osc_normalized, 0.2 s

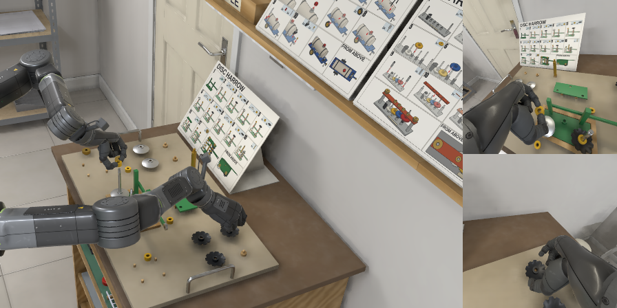R 724 -200 77, 30 30 -91, 71 -71 1, 34, tips 15 13 124, 15 81 126, 6 43 74, -10 40 66, -21 39 60. L 483 49 162, 28 -32 -91, -76 -65 0, 7, tips 17 -30 106, 18 -61 108, 6 -44 66, -10 -42 59, -21 -40 53. Base. Camera 64 -1255 1157, 43 70 -56, 88 -46 9

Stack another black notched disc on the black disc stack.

[0.001, -0.003, -0.014, 0.000, 0.000, 0.000, 0.29, 0.000, 0.000, 0.000, 0.000, 0.000, 0.000, 0.000, 0.000, 0.000, 0.000, 0.000, 0.000, 0.000, 0.000, 0.000, 0.005, 0.002, -0.007, 0.000, 0.000, 0.000, 0.92, 0.000, 0.000, 0.000, 0.000, 0.000, 0.000, 0.000, 0.000, 0.000, 0.000, 0.000, 0.000, 0.000, 0.000, 0.000, 0.000, 0.000, 0.000]
